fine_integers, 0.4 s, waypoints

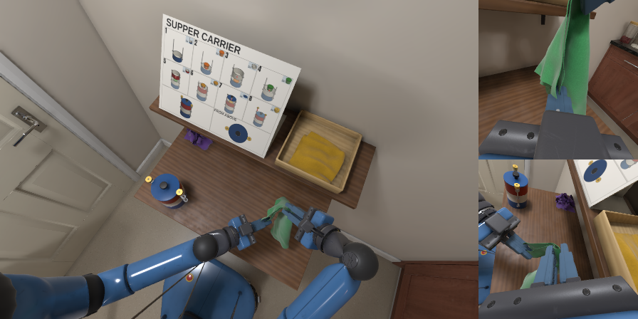R 487 -128 359, 32 70 -64, 89 0 45, 11. L 449 -89 232, 75 -59 -31, -62 -79 0, 2. Base. Camera 293 -51 1037, 36 17 -92, 47 -88 2
48683,-12792,35853,-16907,-20561,-12131,1122,44875,-8858,23170,21417,-7412,15611,179,0,0,0

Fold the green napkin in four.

48700,-12803,35815,-16858,-20434,-12213,702,44942,-8557,23493,21261,-8107,15718,289,12,0,0
